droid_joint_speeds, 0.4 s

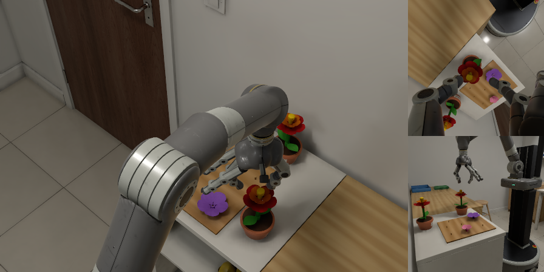R joints 15 21 19 98 -27 72 -141, 599 1 259, 1 1 -100, -61 79 0, 57, tips 0 -41 176, 30 125 157, 0 39 178, -30 124 157. Torso joints 757. Base. Camera -111 -392 1337, 52 41 -75, 61 -79 -1

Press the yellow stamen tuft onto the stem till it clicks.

[0.06, -0.33, 0.03, 0.36, 0.11, -0.04, -0.03, 0.61, 0.000, 0.000, 0.000, 0.000, 0.000, 0.000, 0.000, 0.000, 0.000, 0.000, 0.000, 0.000, 0.000, 0.000, 0.000, 0.000]
